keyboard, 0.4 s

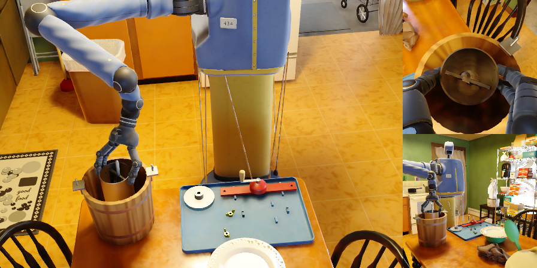R -367 1186 1258, -27 79 -55, -89 0 45, 104, tips 0 -65 177, 15 61 178, -15 61 178. Base. Camera 1436, -3 63 78, 100 5 0

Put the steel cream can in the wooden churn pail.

> f6 s1 x15
